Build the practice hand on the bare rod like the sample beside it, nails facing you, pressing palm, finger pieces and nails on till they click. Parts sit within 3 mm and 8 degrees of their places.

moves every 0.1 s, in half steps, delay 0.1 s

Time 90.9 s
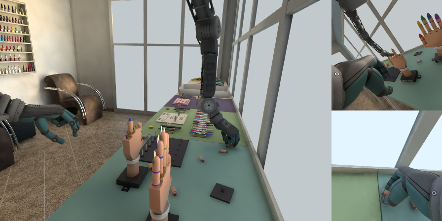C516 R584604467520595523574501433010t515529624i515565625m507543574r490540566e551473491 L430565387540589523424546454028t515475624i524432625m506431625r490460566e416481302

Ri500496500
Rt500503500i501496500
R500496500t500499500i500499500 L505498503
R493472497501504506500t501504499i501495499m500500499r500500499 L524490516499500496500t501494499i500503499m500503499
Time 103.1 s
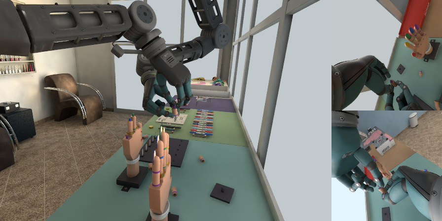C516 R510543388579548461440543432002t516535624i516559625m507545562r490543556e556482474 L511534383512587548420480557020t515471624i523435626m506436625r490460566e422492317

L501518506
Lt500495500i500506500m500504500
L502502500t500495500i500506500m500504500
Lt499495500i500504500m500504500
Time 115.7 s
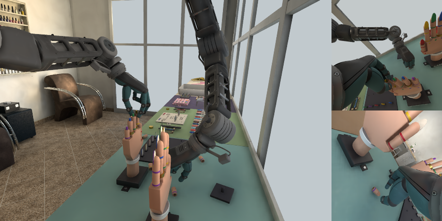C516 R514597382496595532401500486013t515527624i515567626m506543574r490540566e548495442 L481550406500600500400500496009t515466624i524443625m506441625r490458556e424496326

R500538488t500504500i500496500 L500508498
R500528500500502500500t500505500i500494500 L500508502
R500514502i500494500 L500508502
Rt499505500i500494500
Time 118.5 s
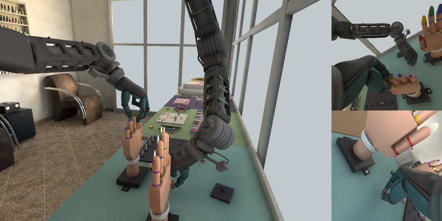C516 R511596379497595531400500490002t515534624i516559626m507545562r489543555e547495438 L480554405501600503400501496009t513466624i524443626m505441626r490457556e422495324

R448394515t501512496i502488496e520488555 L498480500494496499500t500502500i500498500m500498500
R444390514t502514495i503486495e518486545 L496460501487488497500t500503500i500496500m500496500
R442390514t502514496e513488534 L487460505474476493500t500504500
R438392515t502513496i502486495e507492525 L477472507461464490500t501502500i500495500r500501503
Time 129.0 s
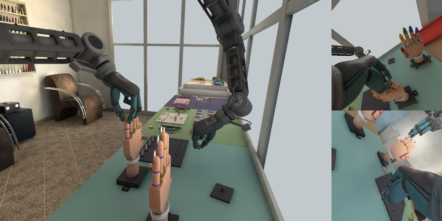C516 R537586424481590539404492472003t515533624i516558626m507545563r490543555e569473471 L476548389502600504400501510005t514464623i525441626m505446624r490457555e407490317

R448442458566496484500 L515478521466460485500t501506501i499494499r500501506e540508504
R449446460562498473500t502514496i502487496 L520492528459452482500i499499500m501496501r500501506e550510506
R449448460555498462500t502513496i502488496 L525500532457450480500r500501505e553510509
R447450462547496453500t502514496i502486496 L525508534459450482500t500501500i500501500r500501504e553510511
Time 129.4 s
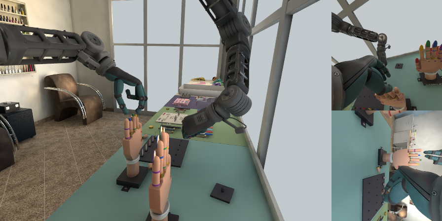C516 R526572416492565576406520473003t515533624i516559626m507545563r490543555e571477457 L481543393516597480403511478021t515470624i524434625m506436625r490459563e414492318

R448452464542494446500t502513496i502487496 L528514535459450482500
R452454467533492444500t502514496i502485495 L530518535459450482500
R455456471525490446500e474524442 L528520537459450482500
R465464477517490454500e475520456 L531522539459452482500
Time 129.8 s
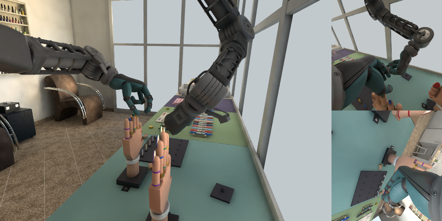C516 R516561409509541591423561480003t516534624i516559626m507545563r490543555e568482442 L488546400540583462421511440021t515471624i524435625m506435625r490460566e426494321

R474474483511492465500 L532522538461452481500
R488486492t501512496i502486495 L536522537461452481500e527502513
R497496496501500496500t501511497i502488496 L536522535464454483500e497508515
Rt501507498i501492497 L527518533471462488500e489508515
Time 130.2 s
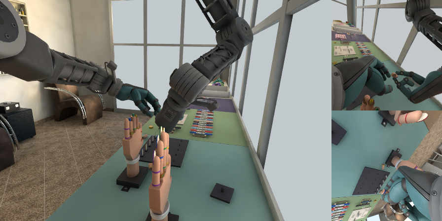C516 R512556406512532594439577482003t516533624i516559626m507545563r490543555e564485434 L496550408566563459449497414021t515471624i524435625m506435625r490460566e436494324

R500500500t501507498i501493498m500500501r500499502 L523512524478474490500e492506512
Rm500500502 L515506513489486494500e497502507
Rr500499502
Rm500500502
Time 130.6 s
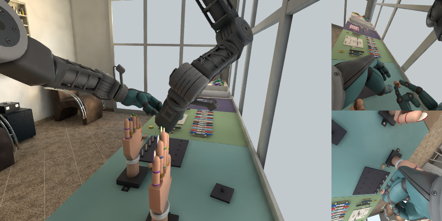C516 R512556406513532594439577482003t516533624i515560626m507545564r490542557e564485434 L501552413576553462463488408021t515471624i524435625m506435625r490460566e434495327

hold
L502500498
L513496493502502502500
L526494486504504501500
L531500483504504501500
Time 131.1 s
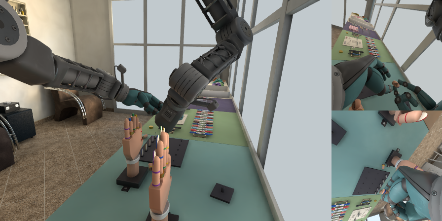C516 R512556406513532594439577482003t516533624i515560626m507545566r490542558e564485434 L502551412575554462462489408021t515471624i524435625m506435625r490460566e434495326

L528506486504502501500t500495500i500505500m501504500
L516508490
L507504496t500495500i500505500m500505500
Lt500496500i500505500m500505500
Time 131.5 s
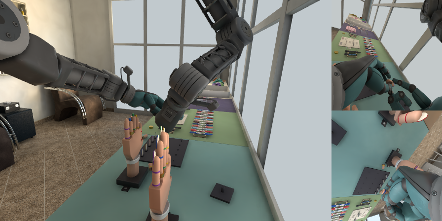C516 R512556406513532594439577482003t516533624i515560626m507545566r490542558e564485434 L507552409574555463461491408013t515467624i524439625m507439625r490460566e436494325

Lt500496500i500505500m500505500
Lt500496500i500505500m500505500
Lt500495500i500505500m500505500
Lt500497499i499501499m500501499
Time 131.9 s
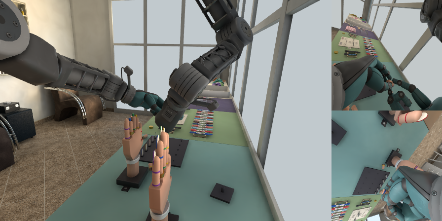C516 R512556406513532594439577482003t516533624i515560626m507545566r490542558e564485434 L507552409574555463461491408006t515464625i524444626m507444626r490460566e436494325

Lt501492497i499503498m499503498r500500499
Rt500505499i501493498r500500501 Lt501487495i498505498m499505497r500500497
Rt500502500i500498500r500500501 Li499506498
R500500498t500499500i500501500r500500499 Li498507498m500507497r500500497
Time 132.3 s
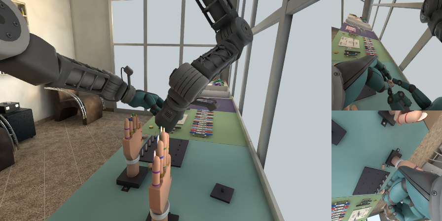C516 R512556406513532594439577482004t516533624i515560626m507545566r490542558e564485434 L507552409574555463461491408003t515462624i524444626m506444625r490460564e436494325

Rt500497500i499503500r500500499 Lr500500497
R499498494t500495499i499505499 L498498500500502500500
R497490474t500491500i499509499m500500502r500499504 L484488503505508503500r500500497
R498482460500494500500t500496500i500506499r500499505 L469474507513518505500
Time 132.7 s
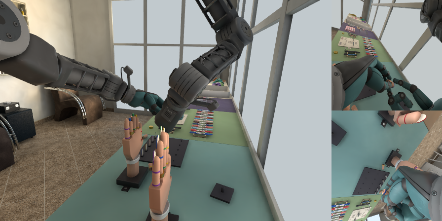C516 R512555405513532594439577482009t515529624i515564626m507545566r490542557e564485434 L507552409574556462460491409003t515462624i523444626m506444625r490460561e436494325

R520480488500476500500i500503499m500498505r500498506 L459466500525534511500r500499497
R548482533500460500500i500499500r500499505 L458462494534546515500
R562488571502458500500i500499500m499500505 L461460488537554519500
R558494582500462500500m499500502 L459462478539556519500r500499498
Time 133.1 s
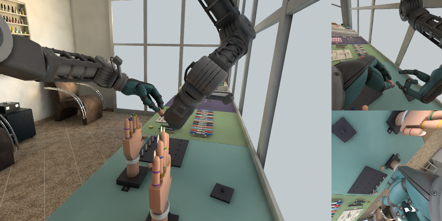C516 R517551406493532594444577470014t515526624i515568625m507543571r490540565e568482438 L498545409556571457437504423003t515462624i523444626m506444625r490459557e427497328

R547496570500472500500m500500502 L459466472539556519500
R535496552500482500500m500500502 L463470469539556519500e450502516
R519498525500492500500 L466472466539556519500e454500516
L466478466539556519500e454498516
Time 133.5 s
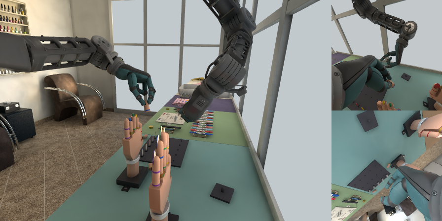C516 R526550419476532592450577460014t515526624i515568625m506543573r490540565e575473457 L488538403527589464410510458003t515462624i523444626m506444625r490458556e414498332

L466484466539556519500
L471490467537556519500
Rr500500501 L478500472534552517500
L483512477531546514500
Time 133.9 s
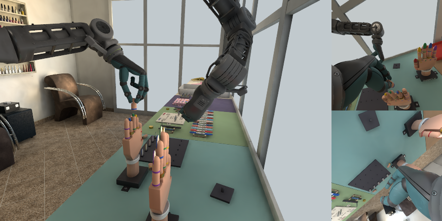C516 R526550419476532592450577460014t515526624i515568625m506543574r490540565e575472458 L480536397502599486400502502003t515462624i523444626m506444625r490458556e404497335

L489524484522532510500
L494528493513518505500
L500520498505508503500
hold
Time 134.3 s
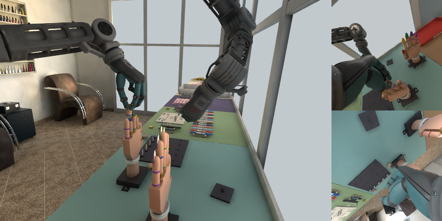C516 R526550419476532592450577460014t515526624i515568625m506543574r490540566e575472458 L478541394494600502403494522003t515462624i523444626m506444625r490458556e398496336

hold
hold
L500500500499494496500
L500500502497490495500
